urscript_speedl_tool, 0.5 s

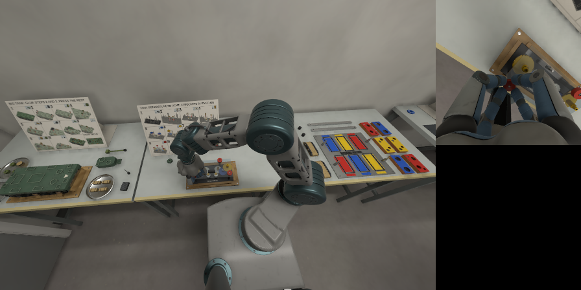R -118 659 287, 0 100 0, 100 0 -5, 19, tips 0 -18 157, 21 0 156, 0 21 156, -17 0 156. Base. Camera 755, 0 82 58, 100 0 0

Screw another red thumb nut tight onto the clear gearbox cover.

speedl(in_tool([0.000, -0.001, -0.001, 0.00, 0.00, -1.09]), a=5)
rq_move(212)
set_thumb([0.000, -0.020, 0.006])
set_index([0.023, 0.002, 0.007])
set_middle([0.002, 0.023, 0.007])
set_ring([-0.023, 0.002, 0.008])
set_base([0.000, 0.000, 0.000])
